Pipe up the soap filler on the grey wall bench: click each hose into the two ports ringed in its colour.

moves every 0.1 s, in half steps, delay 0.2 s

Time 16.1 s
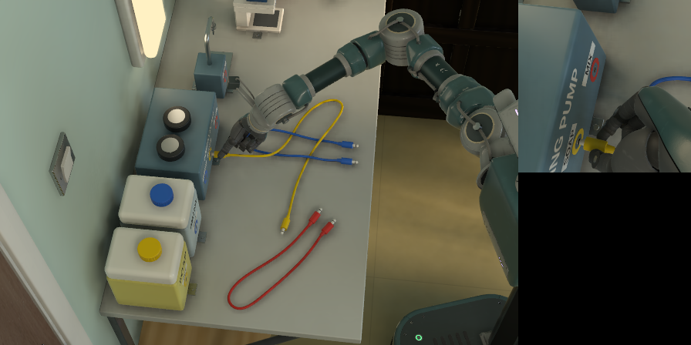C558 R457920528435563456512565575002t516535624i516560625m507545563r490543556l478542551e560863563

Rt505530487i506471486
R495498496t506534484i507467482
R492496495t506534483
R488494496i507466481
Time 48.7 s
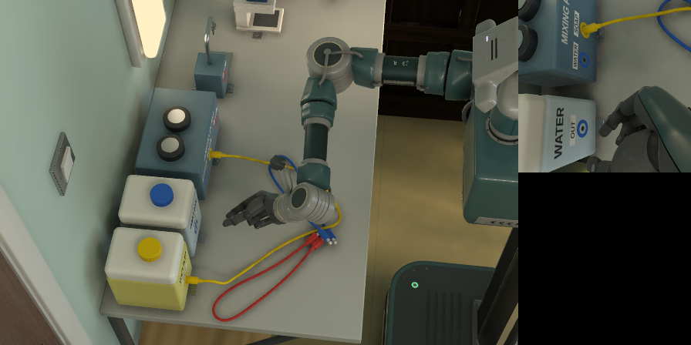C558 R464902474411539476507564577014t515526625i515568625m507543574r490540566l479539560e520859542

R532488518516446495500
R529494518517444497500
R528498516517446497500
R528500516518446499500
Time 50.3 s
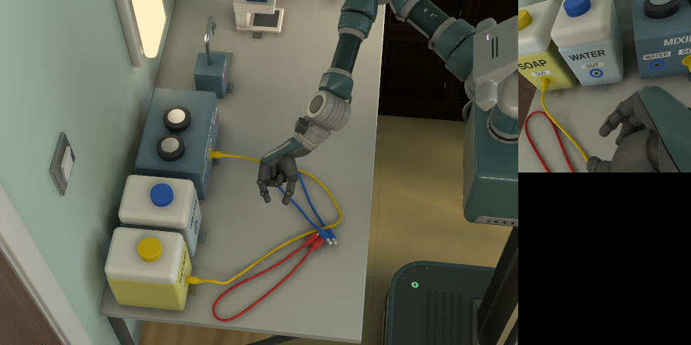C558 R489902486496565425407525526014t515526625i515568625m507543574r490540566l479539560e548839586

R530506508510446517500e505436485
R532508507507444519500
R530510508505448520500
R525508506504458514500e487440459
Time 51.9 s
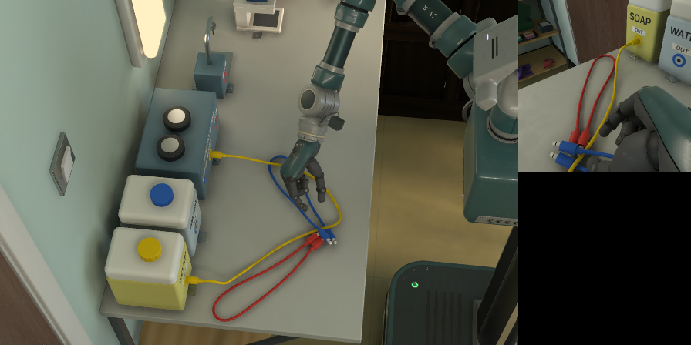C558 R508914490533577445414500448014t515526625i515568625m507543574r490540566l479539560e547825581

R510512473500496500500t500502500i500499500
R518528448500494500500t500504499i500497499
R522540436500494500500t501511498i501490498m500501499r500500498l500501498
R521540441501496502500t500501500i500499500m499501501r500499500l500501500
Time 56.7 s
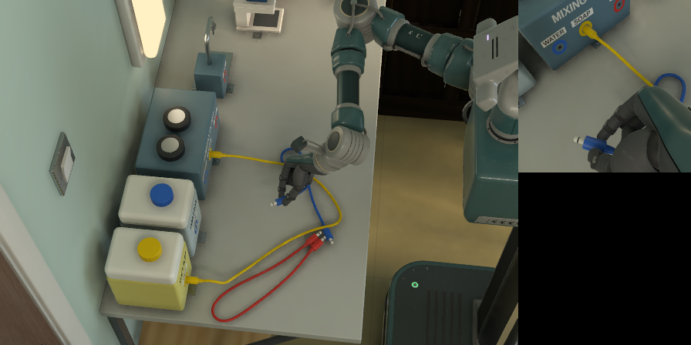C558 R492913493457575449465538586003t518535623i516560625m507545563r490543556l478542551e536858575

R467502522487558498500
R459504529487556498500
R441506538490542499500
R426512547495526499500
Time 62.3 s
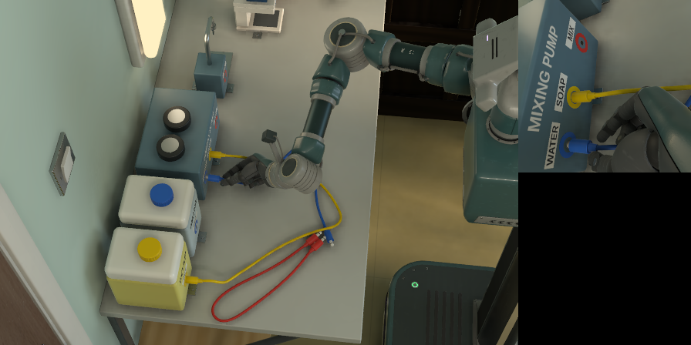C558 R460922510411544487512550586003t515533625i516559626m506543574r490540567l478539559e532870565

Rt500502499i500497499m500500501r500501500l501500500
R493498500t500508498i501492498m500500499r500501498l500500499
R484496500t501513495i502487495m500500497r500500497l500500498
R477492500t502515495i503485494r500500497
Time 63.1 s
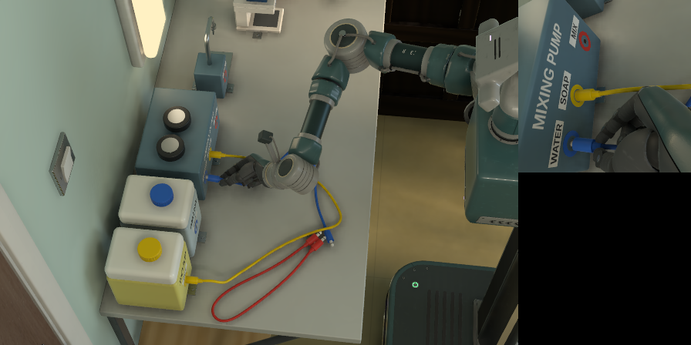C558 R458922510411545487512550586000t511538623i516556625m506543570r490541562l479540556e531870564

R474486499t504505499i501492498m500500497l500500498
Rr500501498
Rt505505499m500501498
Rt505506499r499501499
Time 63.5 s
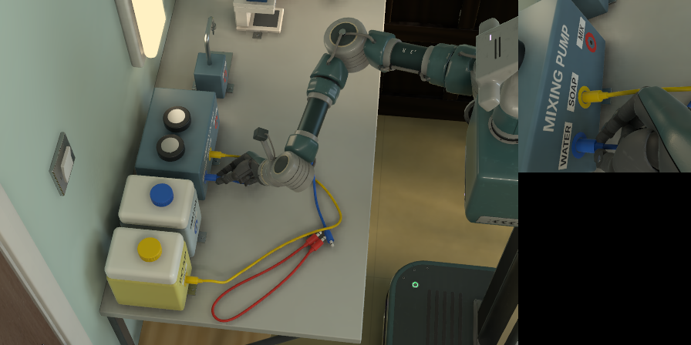C558 R456920511412545487513550586000t511537623i516557626m506544566r490540559l479540554e531869564

R482494497t505504500i501494498m500501500
R486494497t504503500i501495499m500500502r500500501l500500501
R492496498t504502500m500499503r500500502
R497498499i501496499m500499503r500500503l500499502
R503500498m500499503r500500503l501499502
R505500497m500500503l501499502
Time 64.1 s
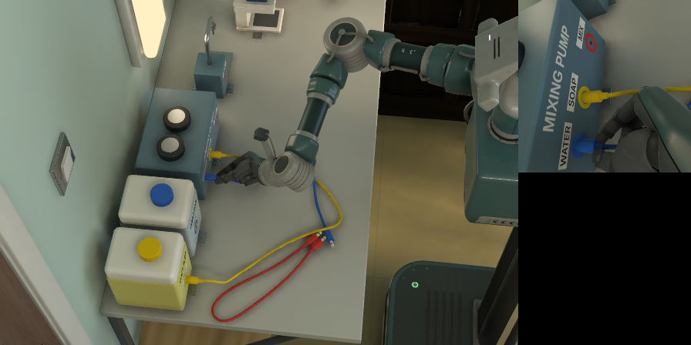C558 R456920511411544487512550586000t513536624i516557626m506544567r490541560l478540554e531869564

R507498496r500500502l501500502
Rm500500502
Rt501502499r500499502
Rl500500501
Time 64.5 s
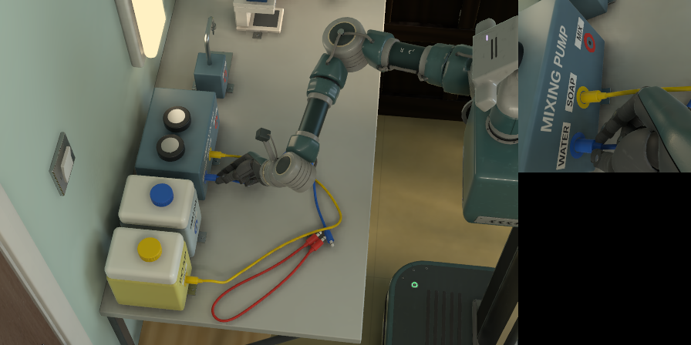C558 R457920511411544487512550586000t514536625i516557626m506544570r490541562l479539557e531869564

Rm500500501
Rt501502500
Rt501501500i500498499l500500501
R505498497t500497500i499503499m500500501r500500501
R515492498t500492500i499508500m500500502r500500502l500500502
R534482498500498500500t500491500i499510500
R553472499503490498500t500493500
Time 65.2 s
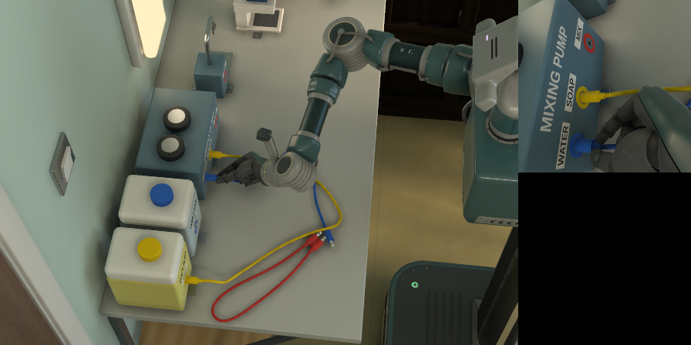C558 R457920511411544487512550586000t515536624i516558626m506543572r490540564l478539558e531869565

R566466498507474496500r500500501
R568468497510460494500
R561474494510448494500
R550482491513444495500
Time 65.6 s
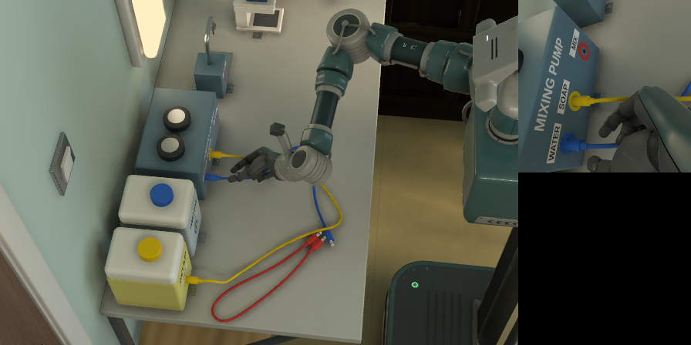C558 R466916510413545480505548588013t515527624i515567626m507544574r490540566l478539560e534866570

R540486490514442496500
R537490487516442495500e546460549
R533490489515442498500
R532490488516442500500
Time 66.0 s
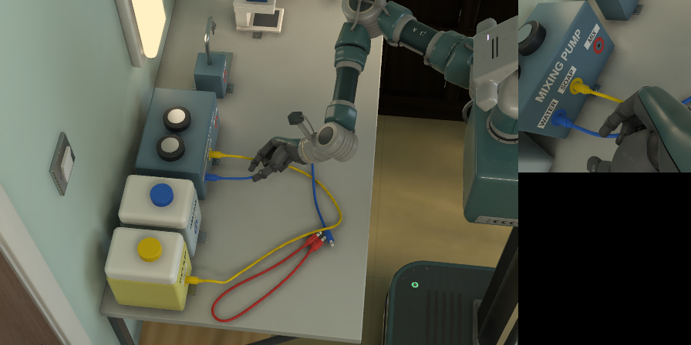C558 R477912508427551455474541588014t515527624i515567626m507544574r490540566l478539560e543860582

R531492489516442500500
R530492487515442502500
R527494486515442502500
R528494485515442505500e539470523
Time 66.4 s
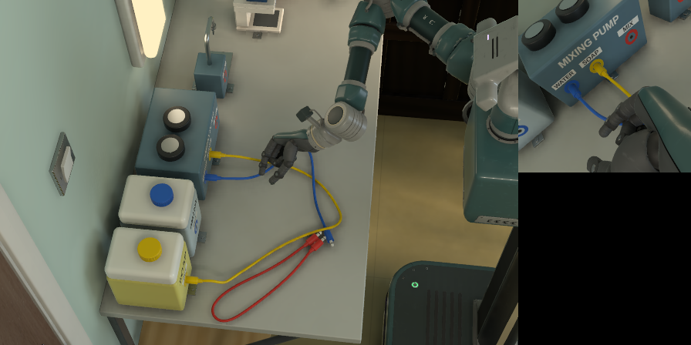C558 R485910506450558436441532574014t515527624i515567626m507544574r490540566l478539560e552853591

R526494485515442505500
R527496484514442508500e532482518
R527496484512442509500e527488514
R531498482513442511500e521488511
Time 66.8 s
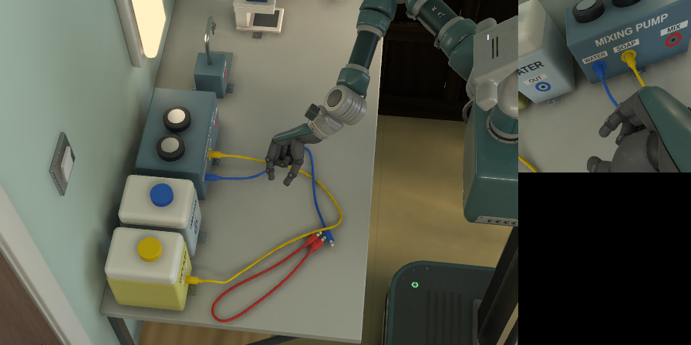C558 R491910503476564427416524548014t515527624i515567626m507544574r490540566l478539560e560847595

R531498482512442512500e509476504
R532502479510442513500e497468495
R532500476509442515500e485446486
R536504474508442516500e465416465
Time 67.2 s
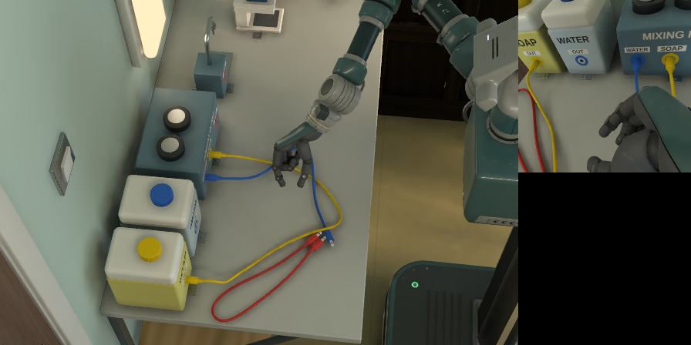C558 R498910500501570428402515513014t515527624i515567626m507544574r490540566l478539560e563845597

R535506472508444516500
R536512474507452515500
R537522473504462511500e458460457
R536530474501474506500
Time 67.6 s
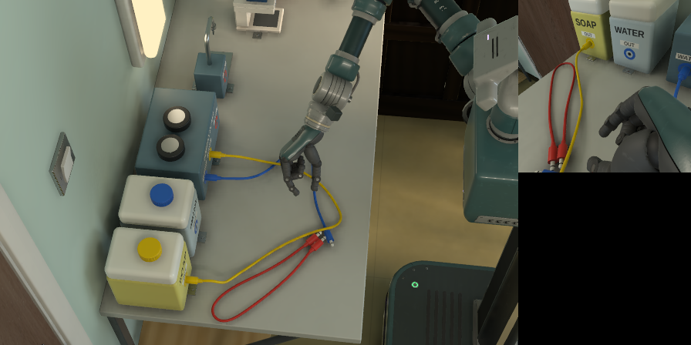C558 R505910496521574436403505474014t515527624i515567626m507544574r490540566l478539560e557830591

R529534478
R518528483
hold
hold
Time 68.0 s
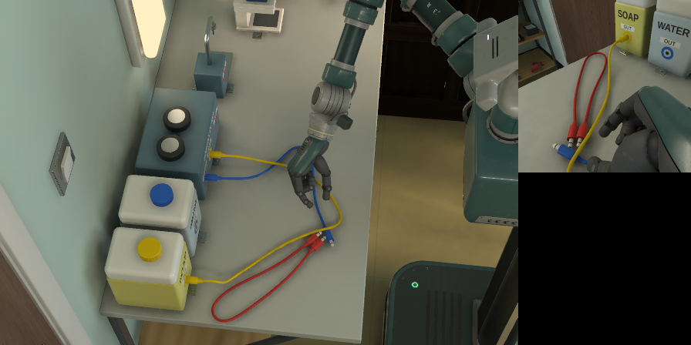C558 R511916491529576442410501456014t515527624i515567626m507544574r490540566l478539560e551828586

hold
hold
R511508472500506500500t500502500i500497499
R522516447500512500500t501508498i501490497m500500499r500500498l501500499e516618530
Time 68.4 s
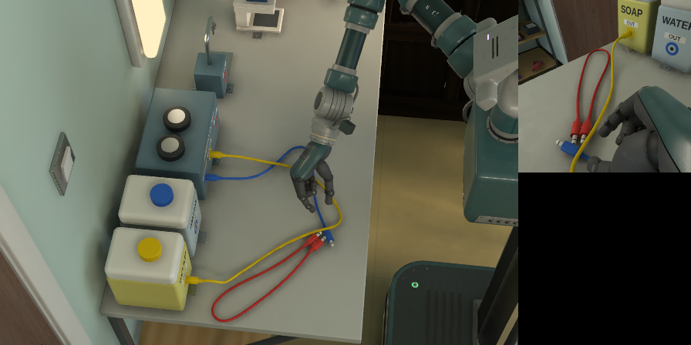C558 R512918490529576442410501456014t515527624i515567626m507544574r490540566l478539560e551832588

R530526433503518501500t500503499i500496499m499500500r500500499l501500500
R526526431502522503500t501508498i501492498m500500498r500501498l500500498
R523526433501520502500t501513497i502489497m500500497r500500497l500500497
R518528440t501515496i502486496r500500497
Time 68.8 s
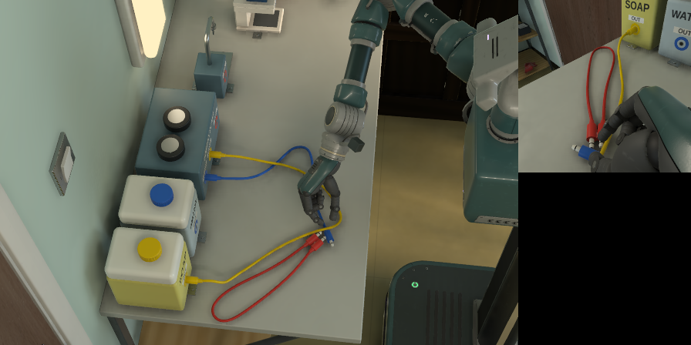C558 R516921480524577441407501464006t515531623i516561624m506543574r490540565l479539559e553850591

R511532461t499493502i498509502m500500502r500500502l500500502e495564480
R506536483t499488503m500500502r500500502l500500502e511554491
R503530498i498511503m500500502r500500502e519542500
R503520501m500500501r500500501l500500501e515528502
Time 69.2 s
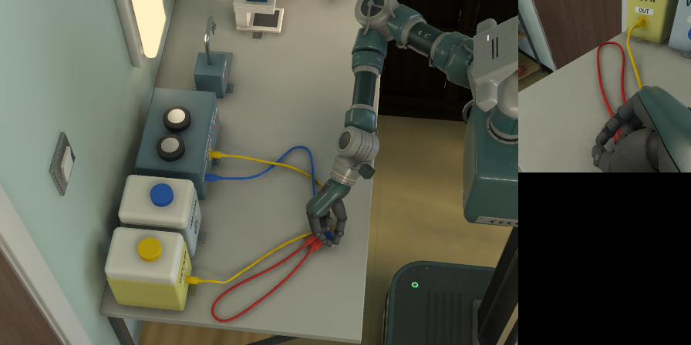C558 R519927470519577439404500470000t515537622i516557623m506543572r490540564l479539558e551870587

R500510504e515514505
R497504514r500500501e516500511
R495504519e517496513
R493504523i500501500e514488515
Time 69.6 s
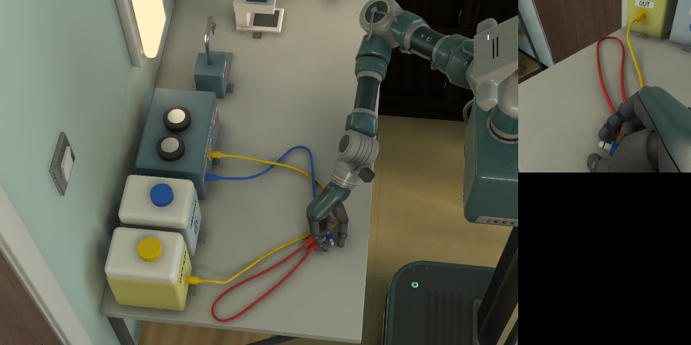C558 R519930471519577439404500470009t516529624i515564625m507543574r490540566l478539559e554877587

R493504523t498499500
R494504522
R498506515
R499508510i499501500
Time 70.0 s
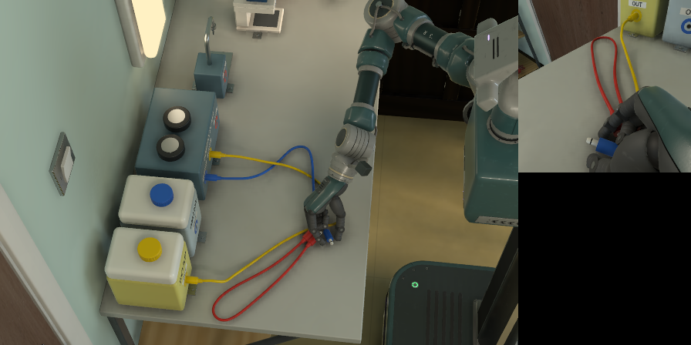C558 R517930475519577439405500470010t516529624i516564625m506544574r490540566l478539560e557875589

R499508505t497499501
Rt496499501
R499508503
Rt495499500
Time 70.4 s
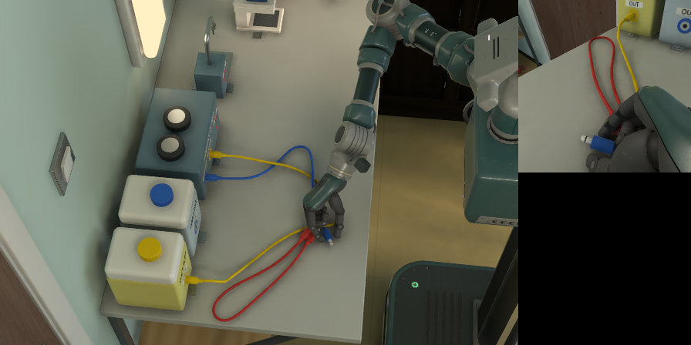C558 R517930477519576438405499470010t517529624i516564625m506544574r490540566l478539560e558874590

Rt494499500i498502501
hold
R499506503t493499500i498503501
R499504503t493499499
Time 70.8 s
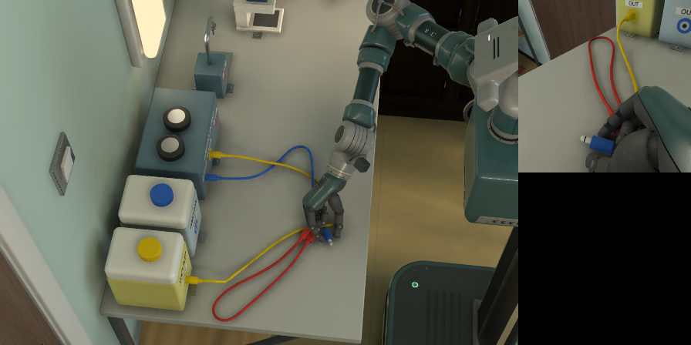C558 R517930477519576438405500470009t517529625i515564625m506544574r490540566l478539560e558873590

R498502504
R498506504t493499499
R498508504
hold
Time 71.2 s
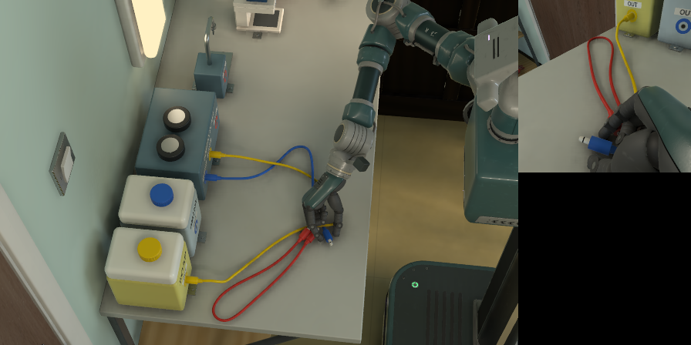C558 R516930477519577439404500470010t515529624i515565626m506544574r490540566l478539560e558873591

hold
hold
R498506501t499505500i501493500
R500504500t500505500
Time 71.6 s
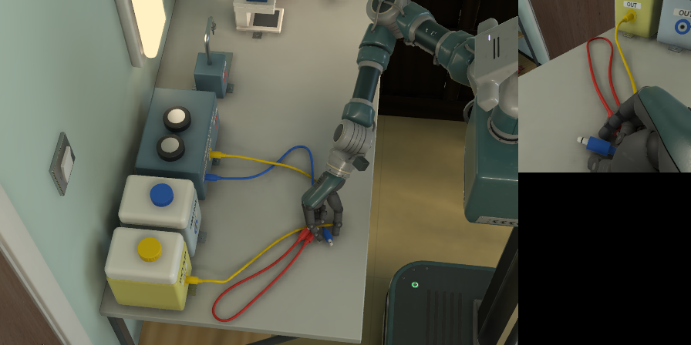C558 R516930478519576438405500470011t515528624i515565626m507544574r490540566l478539560e558873591

Ri501492499
R503502498t499505500i501492499
Rt499503499i500495499
Rt500509497i502490497m500500498r500500498l501500498
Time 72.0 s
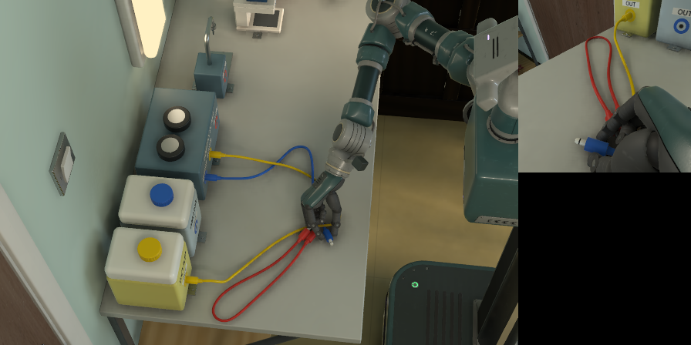C558 R516930478519577439404500471005t516531625i516559626m506544574r490540566l478539560e558872591

Rt500514495i502485494m500500497r500500497
Rt501516495i503485494m500500497l501500497
Rm500500497r500500497
R502490492t501523492i504479491m500500497r500500497l500500498
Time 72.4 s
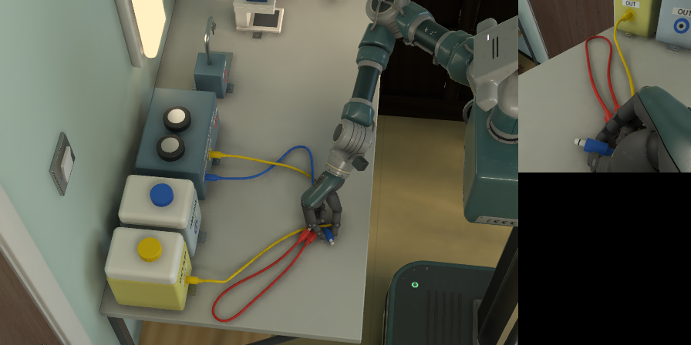C558 R516930478519577439404500471004t516531624i516557626m507544572r490540564l479539558e558872591

R505472481t502528489i504474488m500500497r500500497l500500498
R500450469501508497500t502525491i504477490m500500497r500500497l500500498
R491436466503522493500t502517495i503485494m500500497r500500497l501501498
R480438470505536490500t501513496i502488495m500500497l500501498
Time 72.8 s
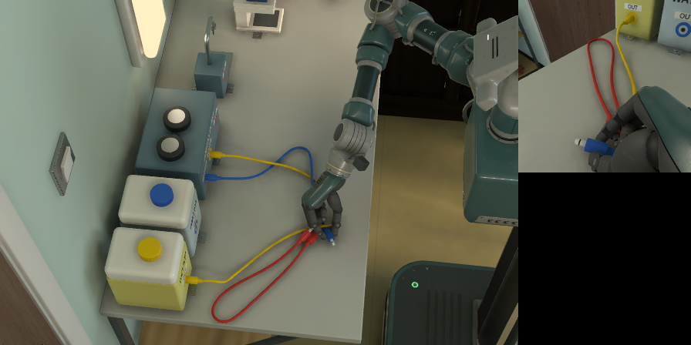C558 R516927476519577439404500471003t515532624i516557626m507544568r490540561l479540555e557872590

R473452479505546485500t501515495i502486495m500500497r500501498l500501498
R467466487504550484500t502517494i503483493m500500497l500501498e460508464
R464476494503552482500t502520493i503480492m500501498e459504462
R464484498501554483500t503522492i504477491r499501499l500501499e459504459
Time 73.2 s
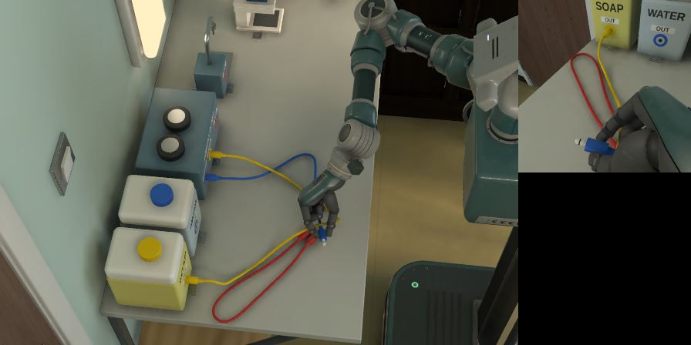C558 R511916471510577437401509496003t515532624i516558626m507544565r491540558l479541553e550873585

R465490500500554481500t503519493i504480492m500501499
R463492501499554482500t502517495i503483494r499501499
R463494504497554483500t502519493i503480492r500501499
R463498504495554484500t502517495i500482493l500500499
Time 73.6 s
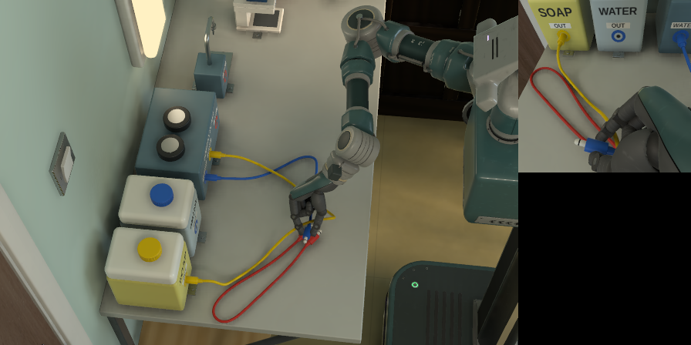C558 R503913471496577437408522532003t515533624i518557626m507545563r490541557l478542551e542874577

R463498504492552484500t503513496i501487495r500502499
R463500504491552485500
R463500504489554486500
R463502504489554486500
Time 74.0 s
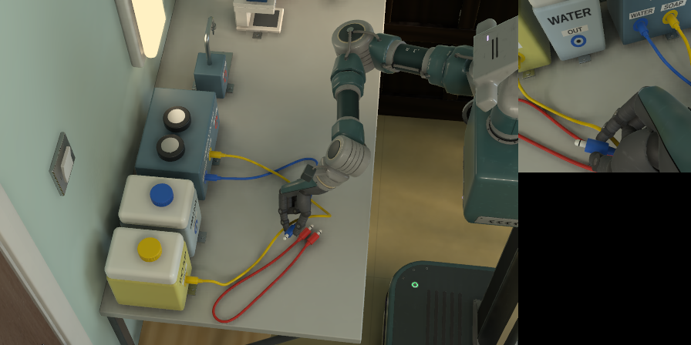C558 R495912472482576437429534561004t515532624i516558626m507545562r490543556l478542551e536876569

R460502503487552487500
R460506503487552489500
R458506504485552490500
R456508505483552491500e489508469
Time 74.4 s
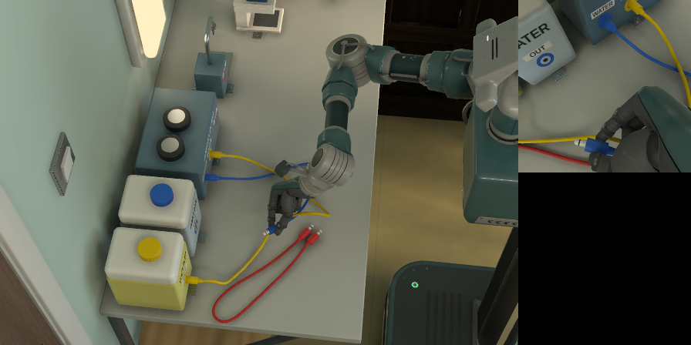C558 R486912474467573441459546579004t515532624i516558626m507545562r490543556l478542550e532880561

R454510504483552494500e486494476
R449512505482552497500e486496473
R443514506483548499500
R439518506486540499500
